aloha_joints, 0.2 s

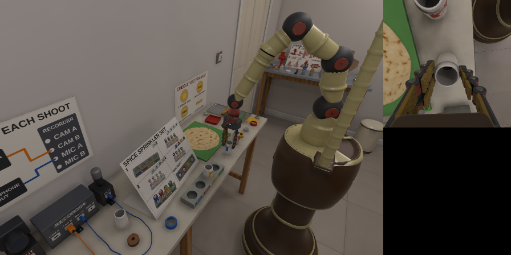R joints -21 10 37 109 0 23 117, 442 160 938, 1 0 -100, -100 10 -1, 46. Torso joints 304. Base. Camera 79 1107 1695, 47 -70 -55, -83 -56 1
[-0.371, 0.175, 0.642, 1.909, -0.003, 0.407, 2.041, 0.35, 0.304, 0.000, 0.000, 0.000]

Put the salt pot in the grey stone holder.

[-0.370, 0.162, 0.635, 1.915, 0.000, 0.420, 2.037, 0.28, 0.304, 0.000, 0.000, 0.000]
